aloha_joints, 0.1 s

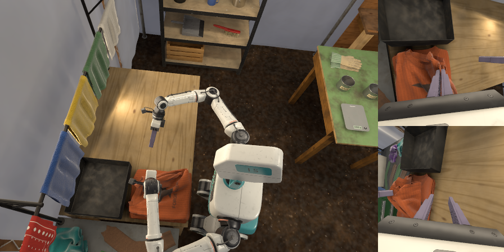R joints 84 55 -75 89 113 -75 -152, 524 -188 934, 9 59 -80, 11 -81 -58, 49. L joints 105 35 -86 105 -81 78 82, 471 48 987, 22 -31 -93, 13 -93 34, 4. Torso joints 281. Base. Camera 267 355 2304, 4 -45 -89, -98 -20 6
[1.832, 0.609, -1.496, 1.837, -1.415, 1.361, 1.431, 0.03, 1.468, 0.965, -1.307, 1.562, 1.979, -1.316, -2.657, 0.38, 0.281, 0.000, 0.000, 0.000]

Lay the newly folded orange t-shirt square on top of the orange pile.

[1.817, 0.592, -1.499, 1.806, -1.421, 1.348, 1.407, 0.01, 1.468, 0.965, -1.307, 1.561, 1.979, -1.316, -2.657, 0.38, 0.281, 0.000, 0.000, 0.000]
